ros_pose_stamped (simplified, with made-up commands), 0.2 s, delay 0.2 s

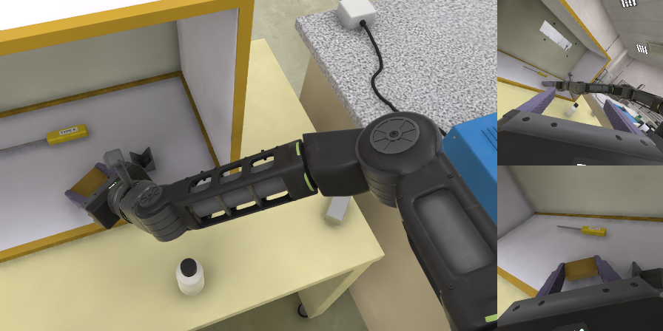R 718 -256 39, 82 -2 -58, -2 -100 1, 64. L 418 87 265, 36 -93 -7, -83 -36 42, 110. Camera 284 -86 771, 25 -45 -86, -82 -57 7
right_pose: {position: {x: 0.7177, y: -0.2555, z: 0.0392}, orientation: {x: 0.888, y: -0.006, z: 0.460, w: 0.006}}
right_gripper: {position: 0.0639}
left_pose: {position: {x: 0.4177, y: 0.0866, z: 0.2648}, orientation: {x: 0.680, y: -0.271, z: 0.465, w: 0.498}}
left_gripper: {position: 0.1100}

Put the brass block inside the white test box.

right_pose: {position: {x: 0.7183, y: -0.2556, z: 0.0383}, orientation: {x: 0.888, y: -0.006, z: 0.460, w: 0.006}}
right_gripper: {position: 0.0879}
left_pose: {position: {x: 0.4173, y: 0.0868, z: 0.2649}, orientation: {x: 0.679, y: -0.271, z: 0.466, w: 0.498}}
